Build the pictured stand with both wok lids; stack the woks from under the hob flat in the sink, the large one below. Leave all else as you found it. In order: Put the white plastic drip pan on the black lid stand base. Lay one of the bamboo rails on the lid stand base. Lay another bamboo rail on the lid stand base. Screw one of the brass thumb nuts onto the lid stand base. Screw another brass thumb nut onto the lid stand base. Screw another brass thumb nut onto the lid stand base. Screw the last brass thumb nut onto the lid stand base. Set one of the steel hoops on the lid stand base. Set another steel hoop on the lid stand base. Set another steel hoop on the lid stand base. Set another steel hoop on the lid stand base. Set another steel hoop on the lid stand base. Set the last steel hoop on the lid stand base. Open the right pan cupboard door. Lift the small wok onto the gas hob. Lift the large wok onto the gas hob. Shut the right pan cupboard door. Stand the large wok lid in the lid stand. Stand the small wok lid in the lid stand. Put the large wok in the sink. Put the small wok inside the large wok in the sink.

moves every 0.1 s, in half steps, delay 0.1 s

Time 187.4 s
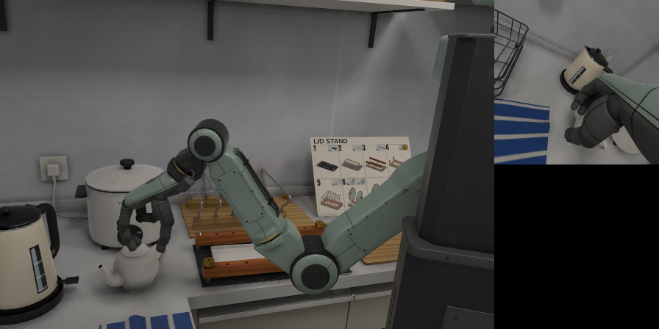C518 R453608441500600500402500520038t519528649i530585650m509585650r487548580e540614438

R502542500e500542500
R502542500e500542500
R500540500e500540500
R500540500e500538500
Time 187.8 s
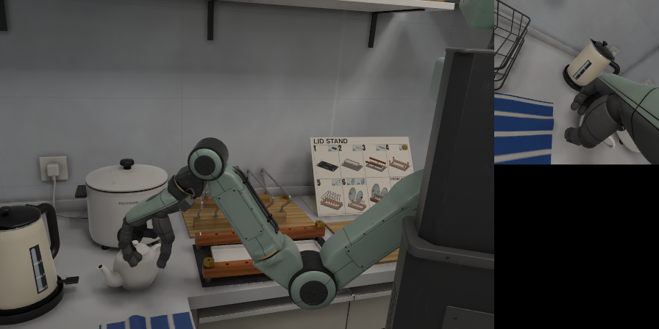C518 R453617441500600500402500520038t519528649i530585650m509585650r487548580e540623438

R500538500e500538500
R500538500e498538500
R500538500e498540500
R500540500e498542500
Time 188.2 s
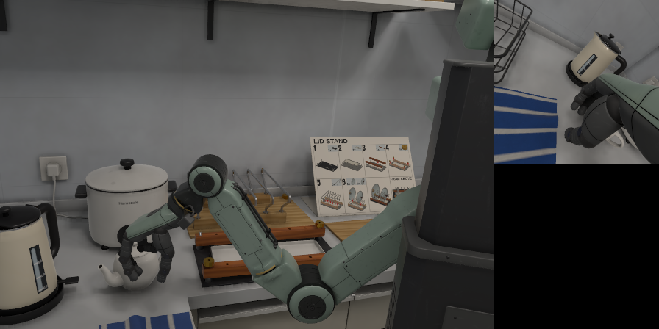C518 R453626441500600500402500520038t519528649i530585650m509585650r487548580e540632438

R500538500e498540500
R502532500e496536500
R502522500e494526500
R500510500
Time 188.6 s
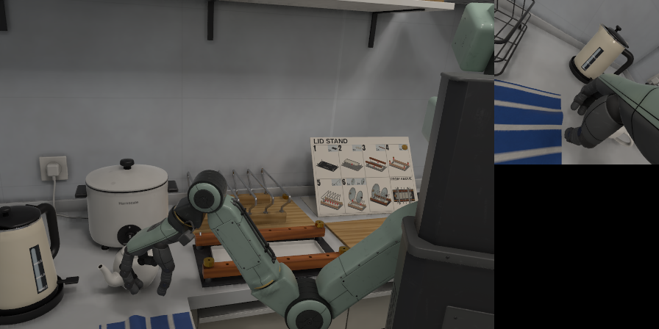C518 R453634441500600500402500520038t519528649i530585650m509585650r487548580e539641438

hold
hold
hold
hold
R510496530504510502500i500499500m500499500
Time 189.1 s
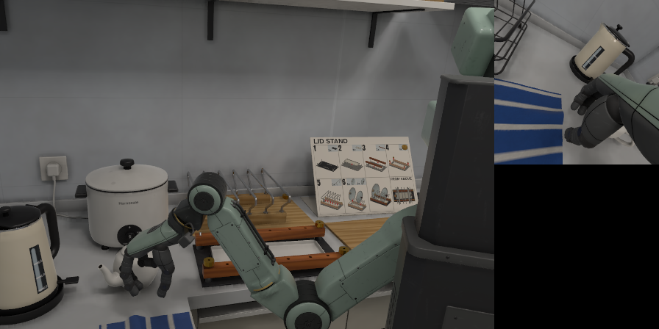C518 R453634441500600500402500520038t519528649i530585650m509585650r487548580e539642438

R519488564510520504500
R525484586512524504500
R527482596514528504500
R529482600514530504500
